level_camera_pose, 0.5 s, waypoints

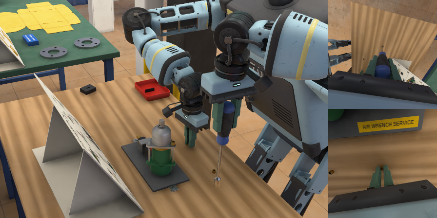R 101 831 1177, 0 100 0, -58 0 82, 9. L 142 516 802, -1 100 0, -90 -1 -44, 29. Base. Camera 849, 1 51 86, 100 -2 0
R525708544500600500442500582009 L535629451499600500410499456029 B500500500

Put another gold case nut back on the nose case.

R512681530500600500407500536000 L536629451499600500410499456000
